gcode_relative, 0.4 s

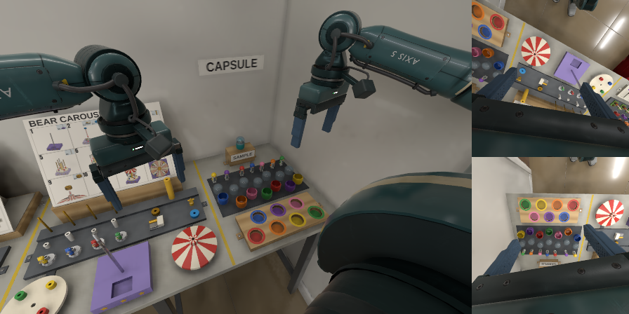R 323 -445 395, 0 0 -100, 0 100 0, 110. L 410 -77 360, 0 0 -100, 0 100 0, 110. Base. Head -36 37. Camera 100 -52 634, 65 -47 -60, -59 -81 0

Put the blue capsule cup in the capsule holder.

M100 (base) 74.2 -48.3 7.5
